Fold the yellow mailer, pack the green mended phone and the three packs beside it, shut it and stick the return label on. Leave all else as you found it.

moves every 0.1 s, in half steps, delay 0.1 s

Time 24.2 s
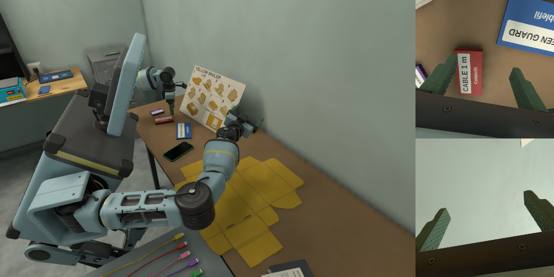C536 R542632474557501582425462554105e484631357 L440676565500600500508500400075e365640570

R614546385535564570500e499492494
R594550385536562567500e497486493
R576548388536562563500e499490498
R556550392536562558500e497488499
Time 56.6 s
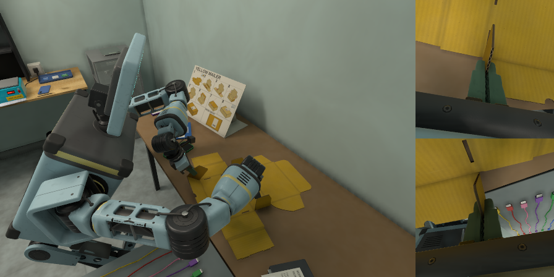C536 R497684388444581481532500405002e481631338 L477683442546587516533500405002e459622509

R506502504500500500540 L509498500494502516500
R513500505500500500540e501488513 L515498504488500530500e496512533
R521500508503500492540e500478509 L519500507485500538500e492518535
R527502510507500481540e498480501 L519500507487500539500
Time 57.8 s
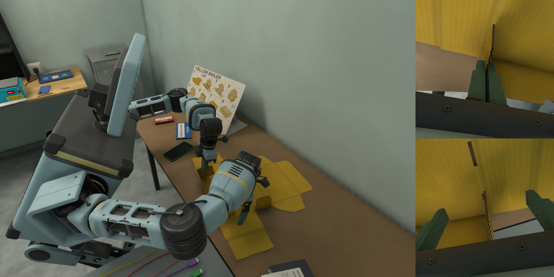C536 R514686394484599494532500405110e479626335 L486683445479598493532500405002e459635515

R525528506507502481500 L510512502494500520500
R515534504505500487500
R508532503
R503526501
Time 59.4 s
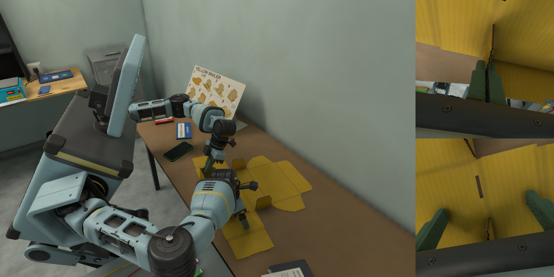C536 R521695396532594510532500405110e474631323 L488684446463592487532500405002e460640512

R500510496511500471500 L506508504501500497528
R502514499508500483500 L540510515504500494500
R504520500 L578510525505500487500
R504524498500500500500 L596508530506500484500
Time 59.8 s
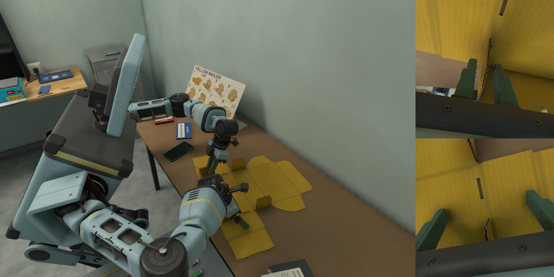C536 R521695396547587516532500405110e470632317 L492685447465593488532500405023e460639511

R503522496 L597508532506500484500
L597510532506500484500
L593508529508502483500e510488440
L577506524508502488500e504488438
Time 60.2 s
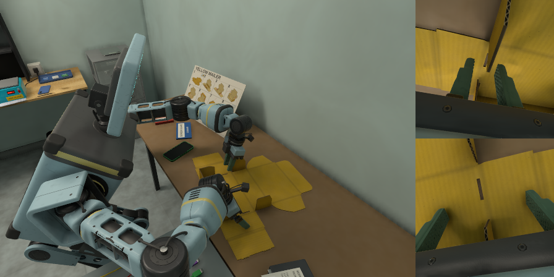C536 R521695397547587515532500405110e470632317 L515687455477597491532499405030e462638502

L559504519504500489500
L551506516505500491500
L546504514505500491500
L529502506
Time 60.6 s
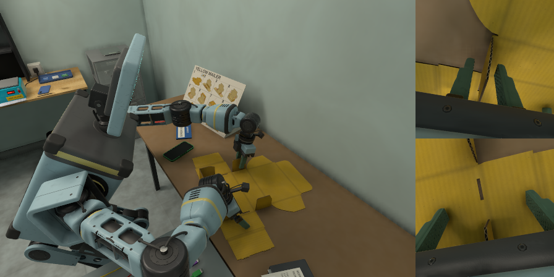C536 R521695397547587515532500405110e470632317 L527688459483598494532500405030e464637489

hold
hold
hold
hold
hold
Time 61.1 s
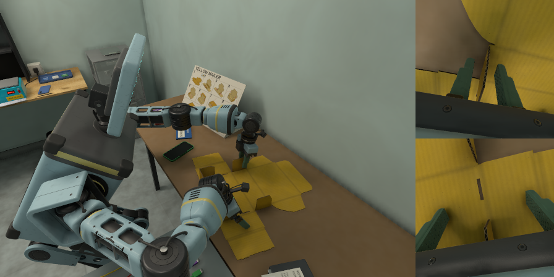C536 R521695397547587515532500405110e470632317 L529688459485599495532500405030e463637482

hold
L504502498
hold
hold
hold
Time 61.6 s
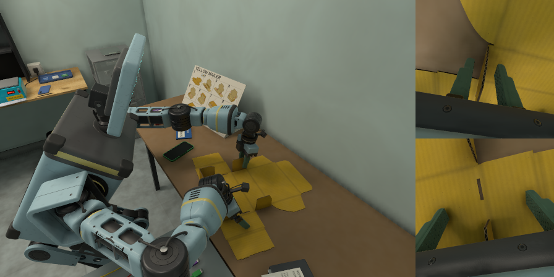C536 R521695397547587515532500405110e470632317 L530688459485599495532500405030e463637481

L503500501500500500477
L503500501500500500470
hold
hold
L501502502
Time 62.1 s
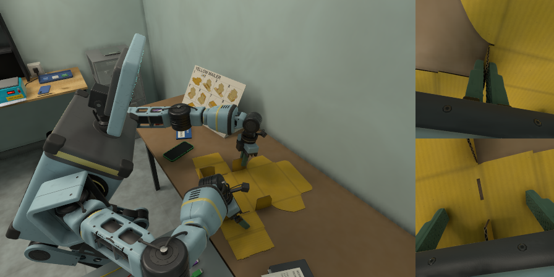C536 R521695397547587515532500405110e470632317 L530688459485599495532500405003e463637481

hold
L501500502504500494500
L498496501505500487500
L497494499506500484500
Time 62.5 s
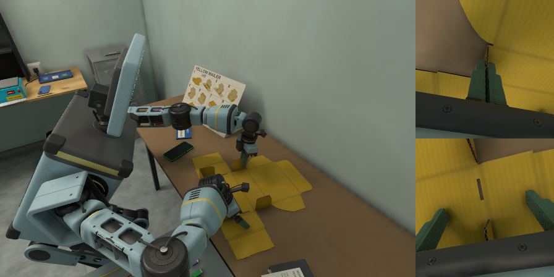C536 R521695397547587515532500405110e471632317 L529688459487599496532500405002e464637485

L497494499506500484500
L495494498509500481500
L492490497511500471500
L489488496511500466500e485472562
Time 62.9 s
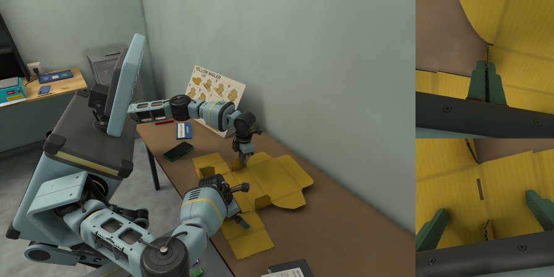C536 R521695397547587515532500405110e470632317 L528686459500600500532500405002e463634499

L487488495512500464500e486470551
L486490493513500465500e484470541
L483492492513502465500e487478533
L483492492513502465500e488478526
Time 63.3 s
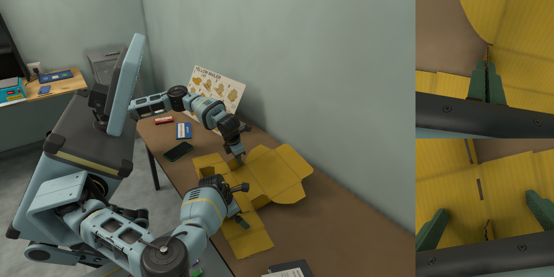C536 R521695397547587516532500405110e470632317 L525683458527596509533500406002e459628510

L482494491511502466500
L482496491511502466500
L482498491511502466500
L482502489512500468500
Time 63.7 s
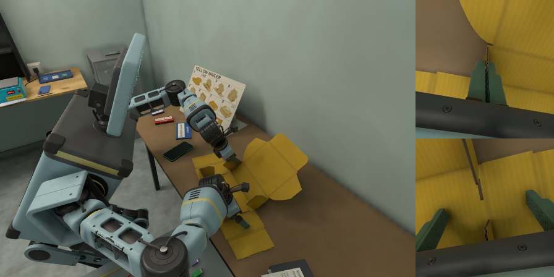C536 R521695397547587516532500405110e470632317 L521681457552583518533500405002e457624515

L482506489512500468500
L480510490512502468500e506498480
L480514490512502468500e508500479
L480520490510502478500
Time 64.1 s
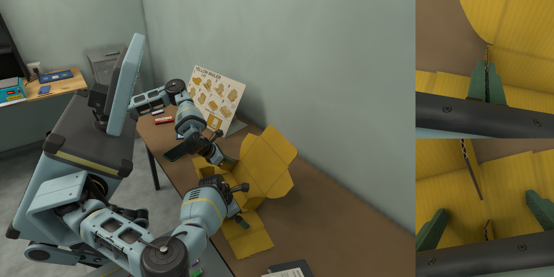C536 R521695397547587516532500405110e470632317 L517680456573564525533500406002e458623513

L478526486
L478530486502502499500
L476532487
L476534487
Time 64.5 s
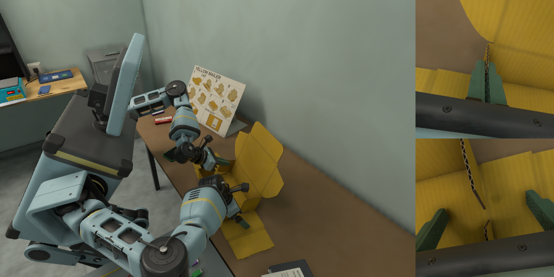C536 R521695397547587516532500405110e470632317 L513681454581552529533500406003e459624509

L476534487
R501520497502500499460 L482530489
R501520497502500499460
R500522500502500499460
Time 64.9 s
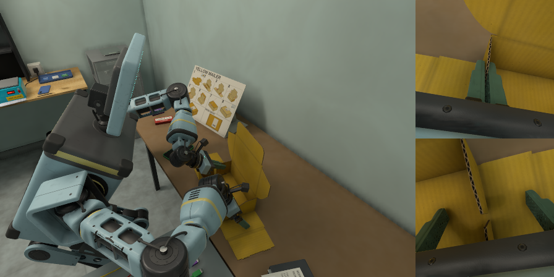C536 R521695396547587515532500405102e470632317 L509685453581552528533500406003e460626508

R501522502502500499460
R502522499502500499460
R499522503502500499460
R498522501502500499460
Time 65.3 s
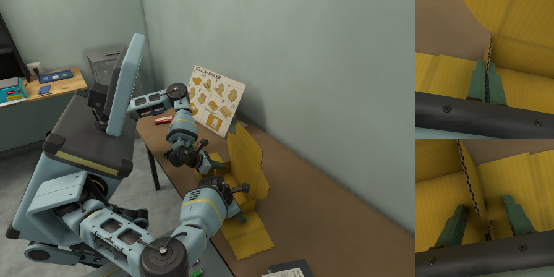C536 R522695396547587516532499405045e470632317 L509685453580553528533500406002e460626508

R498522501502500499469
L497516493
hold
hold
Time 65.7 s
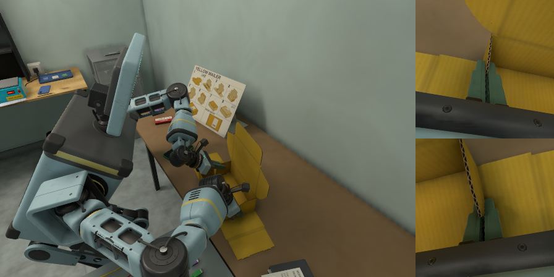C536 R522695396547587516532500405003e470632317 L509685453580553528533500406002e460626508

hold
R500512500 L497510493500502504523
R500506500 L497500493498502505500e498490501
R502504499 L492476493490504507500e491480519
R502504499 L491446500481506507482e480472542
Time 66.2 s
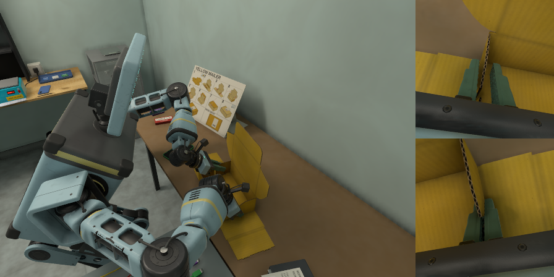C536 R522695396547587516532500405003e470632317 L508684452579555526532499405024e460625508

L487438515474508510500e468470572
R500502500 L484444532468508513500
R500486500 L479462558466510512500
R501468502 L475484580466510512500
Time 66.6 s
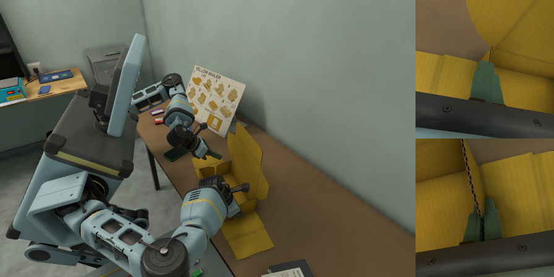C536 R522695396547587516532500405003e470632317 L504672456576564509527481406000e453620523

R501456502 L472500592466510512500e400526635
R500454500e496474500 L473506599464508512500
R499454498 L472506601464508512500
R500458500 L471508599466510512500
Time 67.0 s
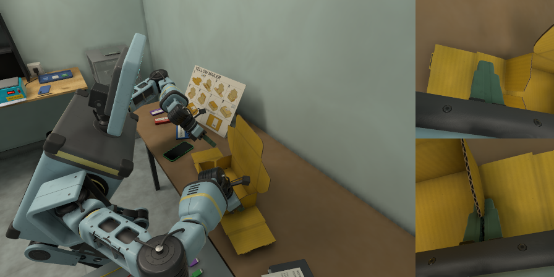C536 R522685397548586516532500405003e469629316 L499671477570570486524459412000e432625551

R500480500 L474524587467510513500
L482536570467510513500
R502500499 L490556544467508511500
L496568524469508510500
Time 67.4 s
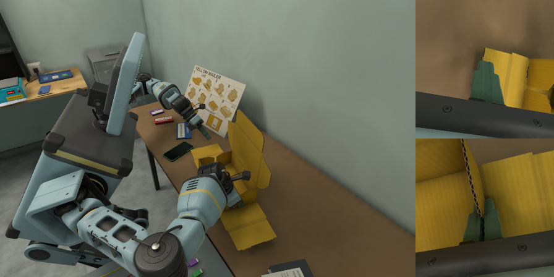C536 R522681397548587516532500405003e469626316 L493677494562569463522439424000e406634567

L498560510477506508500
L500544504486504504500
L500522500495502503500
L500508500498500501500
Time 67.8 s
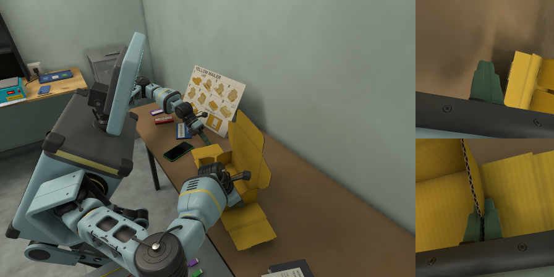C536 R522681397548587516532500405003e469626316 L493688496557566451522430432000e401640569

hold
hold
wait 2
L497498499
hold
